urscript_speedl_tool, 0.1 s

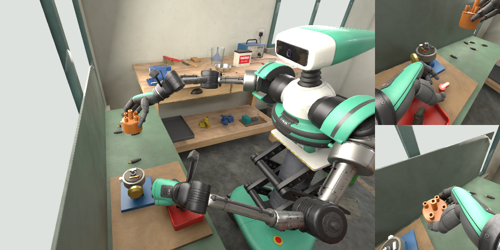R -211 380 627, -36 73 -59, -85 0 53, 65, tips 15 6 124, 20 85 125, 4 86 125, -12 81 122, -27 81 110. L -66 531 448, 4 74 67, 100 1 -8, 24, tips 15 -19 124, 15 -73 126, 7 -44 74, -10 -40 66, -21 -39 59. Base. Camera 587, 0 54 84, 100 0 0

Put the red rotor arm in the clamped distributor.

speedl(in_tool([0.000, 0.000, 0.000, 0.00, 0.00, 0.00]), a=5) # right
rq_move(121) # right
set_thumb([0.000, 0.000, 0.000]) # right
set_index([0.000, 0.000, 0.000]) # right
set_middle([0.000, 0.000, 0.000]) # right
set_ring([0.000, 0.000, 0.000]) # right
set_little([0.000, 0.000, 0.000]) # right
speedl(in_tool([-0.027, -0.007, 0.071, 0.00, 0.00, 0.00]), a=5) # left
rq_move(204) # left
set_thumb([0.001, -0.023, 0.001]) # left
set_index([0.000, 0.026, 0.000]) # left
set_middle([0.000, 0.000, 0.000]) # left
set_ring([0.000, 0.000, 0.000]) # left
set_little([0.000, 0.000, 0.000]) # left
set_base([0.000, 0.000, 0.00])
